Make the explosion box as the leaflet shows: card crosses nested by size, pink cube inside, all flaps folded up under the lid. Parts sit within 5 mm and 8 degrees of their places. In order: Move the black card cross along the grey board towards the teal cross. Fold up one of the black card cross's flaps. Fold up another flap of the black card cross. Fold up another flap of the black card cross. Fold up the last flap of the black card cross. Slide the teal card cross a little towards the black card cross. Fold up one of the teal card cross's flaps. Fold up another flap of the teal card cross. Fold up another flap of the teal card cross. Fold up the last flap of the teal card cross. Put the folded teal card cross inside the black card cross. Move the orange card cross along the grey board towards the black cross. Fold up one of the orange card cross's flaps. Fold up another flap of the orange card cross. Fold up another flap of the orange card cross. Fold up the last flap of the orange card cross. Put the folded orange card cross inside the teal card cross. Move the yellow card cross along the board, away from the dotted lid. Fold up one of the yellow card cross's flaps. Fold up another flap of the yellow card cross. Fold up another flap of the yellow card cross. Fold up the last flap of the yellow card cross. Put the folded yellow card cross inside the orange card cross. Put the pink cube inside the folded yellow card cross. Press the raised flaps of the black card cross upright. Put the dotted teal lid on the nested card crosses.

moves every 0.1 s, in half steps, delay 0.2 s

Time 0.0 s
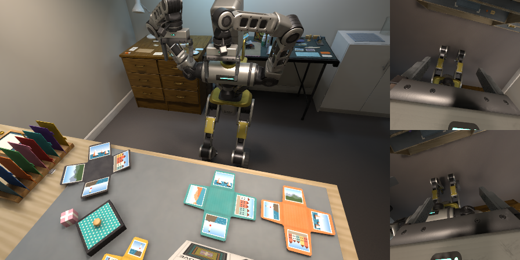C543 R476586460500600500404500529110e446562518 L521596430500600500404500529110e588559450

hold
R500496500 L500496500
R500486500e500486500 L500486500e500486500
R500472500e500470500 L500472500e500468500
R500458500e500458500 L500458500e500458500
R500448500e503456499 L500448500e497458501
R500450500e503456497 L500450500e497458501
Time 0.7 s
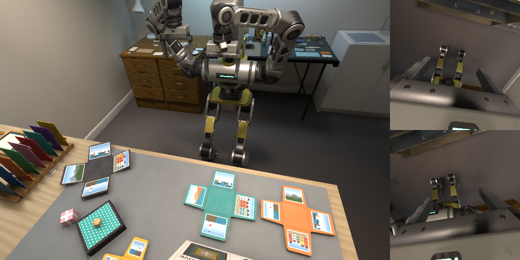C543 R476580460500600500404500529110e446557518 L521590430500600500404500529110e588554450

R500456500e501458498 L500456500e498458499
R500458500e500458500 L500458500e500458500
R500458500e500458500 L500458500e500458500
R500460500e500458500 L500460500e500458500
R500460500e500458500 L500460500e500458500
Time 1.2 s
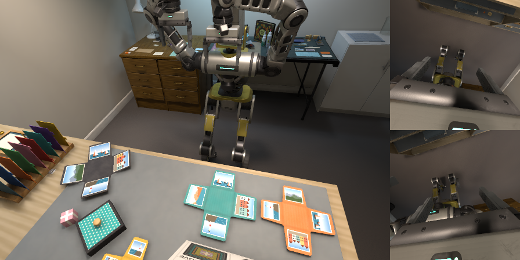C543 R476568460500600500404500529110e447545518 L521577430500600500404500529110e587542450

R500460500e499458502 L500460500e500458500
R500460500e500458500 L500458500e500458500
R500462500e497460501 L500460500e500458500
R500468500e495462502 L500470500e503458499
R500482500e495474502 L500484500e505472498
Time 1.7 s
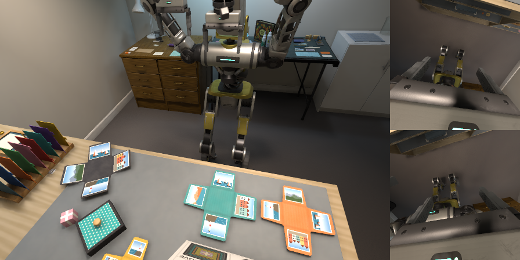C543 R476557460500600500404500529110e447534518 L521566430500600500404500529110e587531450

L500494500
hold
hold
hold
hold
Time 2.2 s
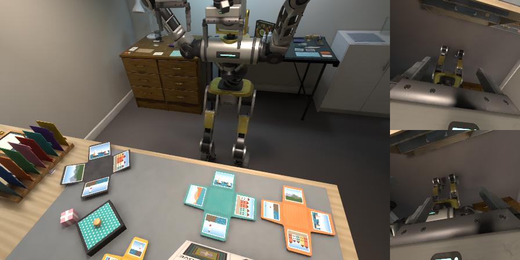C543 R476555460500600500404500529110e446531518 L521564430500600500404500529110e588527450

B503500500
B511500501
B523500502
B535500502
B546500502
B554500503
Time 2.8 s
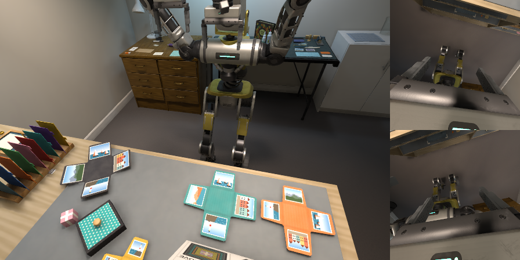C543 R474555452500600500404500529110e443531510 L519564422500600500404500529110e585527442

B561500504
B564500504
B565501504
B564501504
B561500504
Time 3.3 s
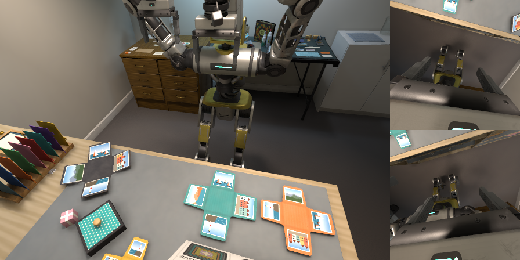C543 R464555416500600500404500527110e434531477 L510564387500600500404500528110e577527411

B555500504
B547500503
B537500502
B526500501
B514500501
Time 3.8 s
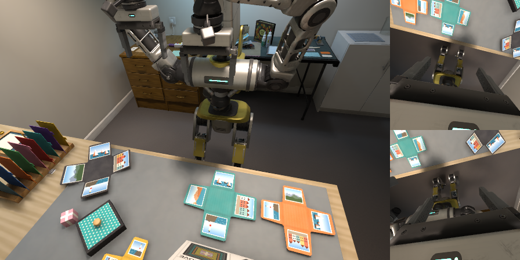C543 R458555390500600500403500526110e427531449 L504564361500600501404500527110e570527385

hold
hold
hold
hold
hold
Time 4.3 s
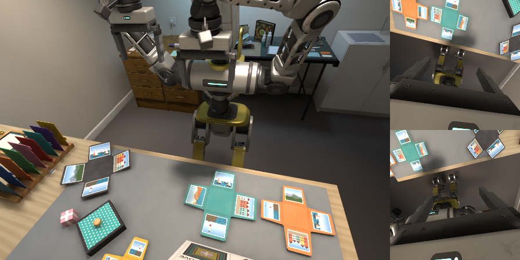C543 R457555389500600500403500526110e426531446 L503564360500600500404500526110e569527382

hold
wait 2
L497502501503500503500
L491504505506500507500
L484504506510498513500
L478504510512496518500e514504493
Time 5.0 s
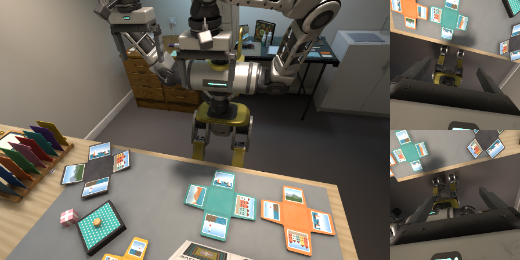C543 R457555389500600500403500526110e426531446 L503564360498600502404498526110e570528381

L473504513516494524500e518504493
L467500517523494529500e521506487
L462496519527492533500e526510480
L459490520532488537500e530514480
L457480521535482541500e533516479
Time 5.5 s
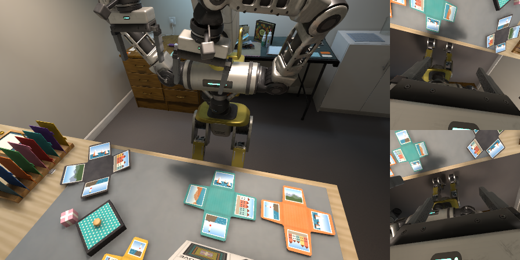C543 R457555389500600500403500526110e426531446 L494565364474595519406471518110e575529378

L454470516541478543500e536520476
L455456509546474545500e539522475
L458446497552468548500e543524475
L463434485558464548500e547528476
L473428467563460546500e548532474
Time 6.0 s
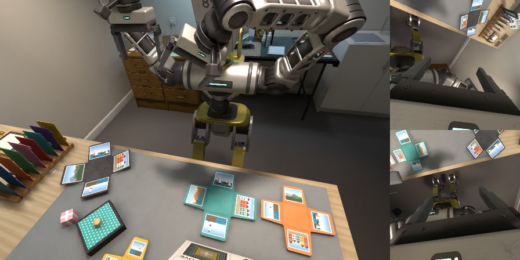C543 R457555389500600500403500526110e426531446 L482555367434564539426435480110e585535372

L484428445568454544500e549534477
L495432424572450541500e552536479
L509442400578446537500e552540480
L526460381582444532500e553544483
L541488365586442527500e553546488
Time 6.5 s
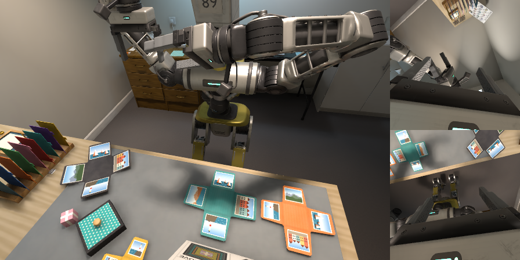C543 R457555389500600500403500526110e426531446 L479538353405512529470444423110e598544366

L554516360590442523500e553546492
L568550359593442515500
L578584370596442510500
L588610387599444507500e550552499
L592624411601450508500e547552502
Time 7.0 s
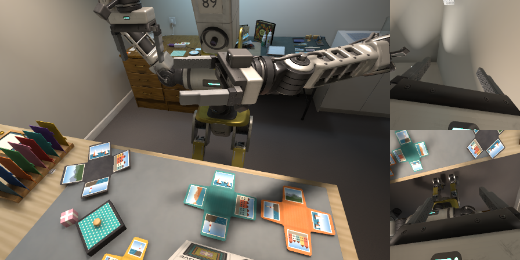C543 R457555389500600500403500526110e426531446 L493542317404490472525522406110e612556364

L590628436602454510500e542554503
L587624458604456511500e537554505
L585624484604458511500e534550508
L582624511599462507500e536548513
L579618533594464505500e531548513
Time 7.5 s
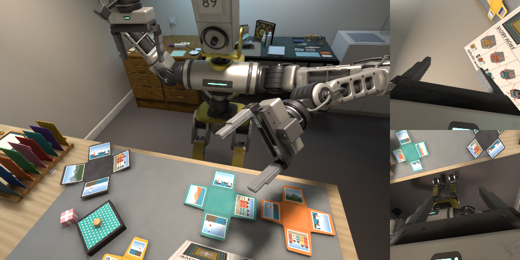C543 R457555389500600500403500526110e426531446 L517575299425528440547586481110e623571366

L574608551589468500500e530544517
L568596565583472498500e526534520
L562582574578476496500e526530522
L558568579570480494500e520528519
L554554579564484492500e518526519
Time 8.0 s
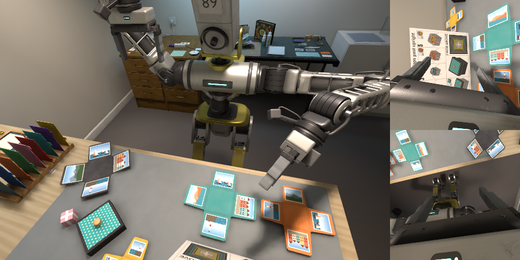C543 R457555389500600500403500526110e426531446 L537604312439570462537567564110e631582371

L548540577556488491500e519520521
L543530572550490490500e516514520
L538522566542492492500e513516516
L533516555534494491500
L527510544527496492500
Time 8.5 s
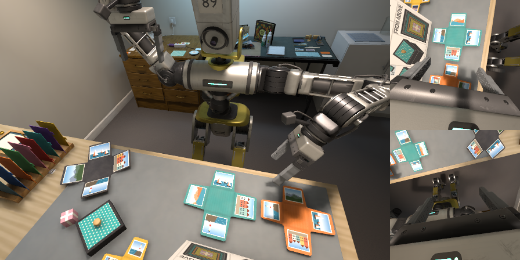C543 R457555389500600500403500526110e426531446 L551616333447585496529522593110e636588377

L520506535521498496500
L514504523514498497500
L508502512508500497500
hold
hold
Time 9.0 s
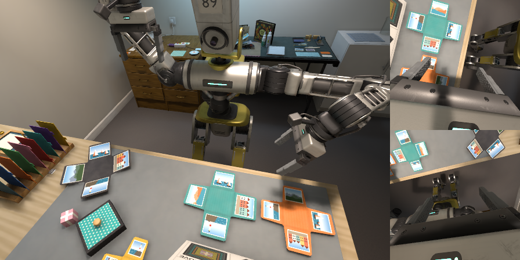C543 R457555389500600500403500526110e426531446 L556619343452587513526500596110e638589379

hold
R500500500498502499500
R500500500497506497500
R503498499494510493500
R503496499492514488500
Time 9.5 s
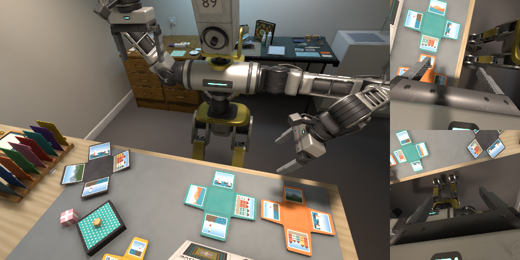C543 R457555388502600499404502529110e425531446 L556618343452587513527500596110e638589379

R503496497489520485500e495506526
R503494497486526481500
R506490496486532477500e491510537
R506486496485536470500e489512541
R507482494483540463500e485518546
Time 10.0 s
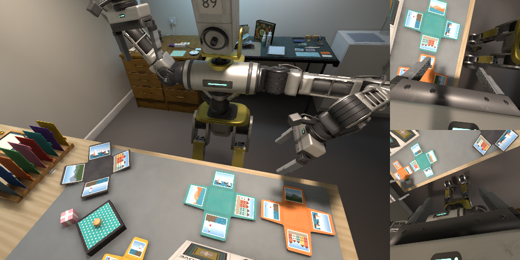C543 R458553388515598487414520546110e423533453 L556618343452587513527500596110e638589379

R507476494483544458500e484524548
R506470492483546452500e484528549
R506464492485548444500e481534551
R503454493486548436500e478540552
R498446495490548426500e476544551
